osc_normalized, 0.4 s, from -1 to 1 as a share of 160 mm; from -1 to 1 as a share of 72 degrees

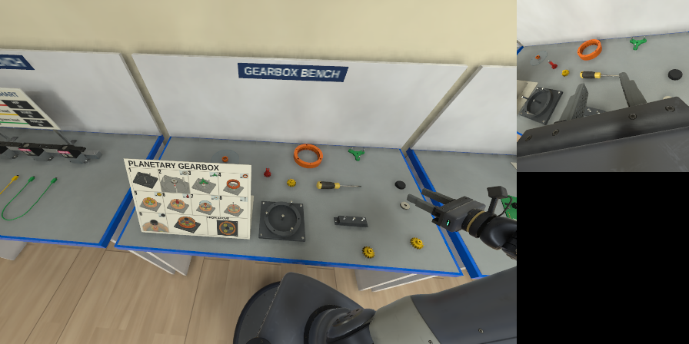R 512 -85 233, 55 71 -45, 78 -63 -5, 52. Base. Camera 5 189 752, 53 30 -80, 49 -87 0

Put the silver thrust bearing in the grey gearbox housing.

[0.278, -0.214, -0.422, -0.112, 0.112, -0.150, 0.05, 0.000, 0.000, 0.000]
